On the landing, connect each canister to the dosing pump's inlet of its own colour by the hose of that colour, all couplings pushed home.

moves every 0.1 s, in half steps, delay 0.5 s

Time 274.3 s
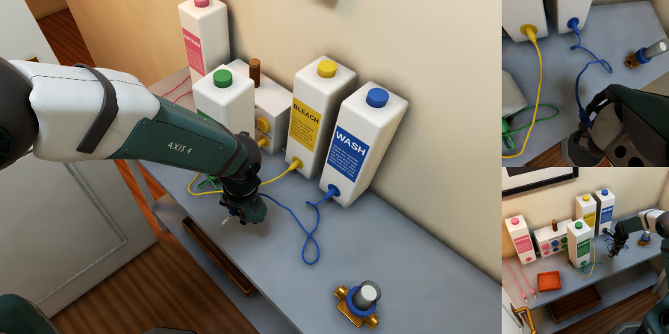C553 R485663338445580524573560468004t518533606i519558607m507545562e444541292

R502500496
R503500498
R503500498 B500500501
hold
R502500499
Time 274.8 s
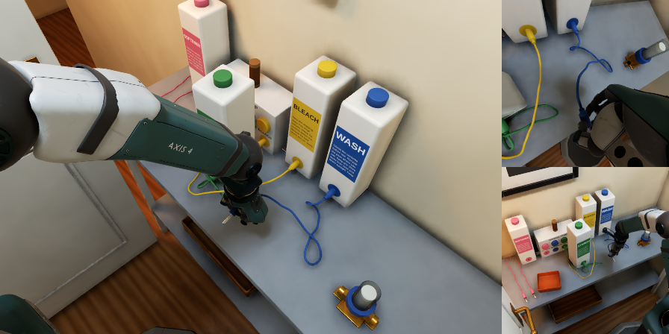C553 R486663338445580524573560468003t518533606i519558607m507545562e444541292

hold
hold
hold
B503500496
B511500486
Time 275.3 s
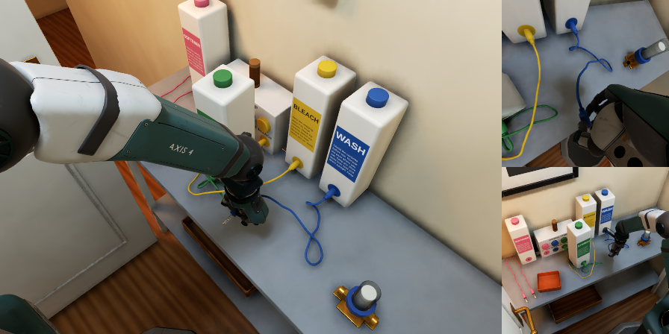C553 R486663338445580525573560467003t519533606i519558607m507545562e444541291

B521500473
R498500501 B531499460
B539498449
B547497439
R500500500 B553497433
B558496428
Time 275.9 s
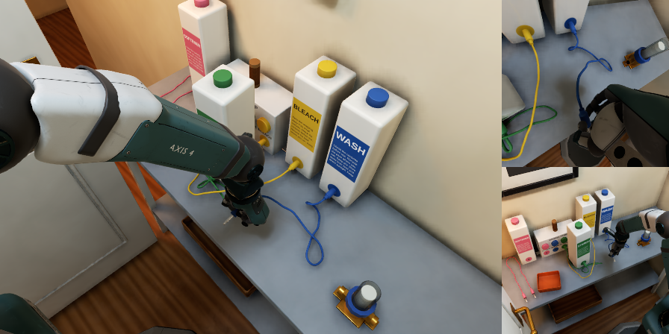C553 R486663337445580525572560466003t519533606i519558607m507545562e443541292

B561496423
B562495422
B561496423
B559496425
B555496430
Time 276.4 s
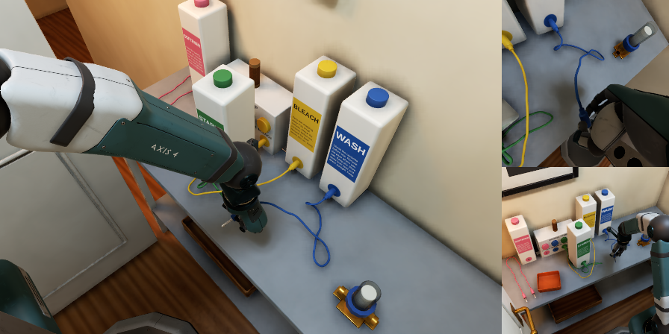C553 R486663335450580534566560455003t519533606i519558607m507545562e435541299

B550497436
B543497447
B535498457
B526499468
R500500500 B516499482
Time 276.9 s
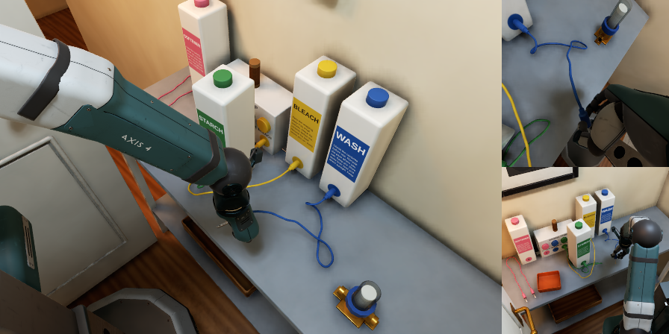C553 R485663333463580548549560437003t519533606i519558607m507545562e426541312

hold
R500498500
hold
hold
Rt499504497i502491495
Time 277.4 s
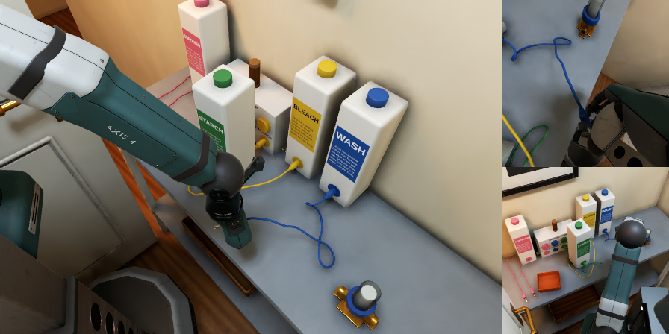C553 R484663331472580553537560429003t518533606i519558607m507545562e422541322

hold
hold
hold
hold
R497498502499492498500
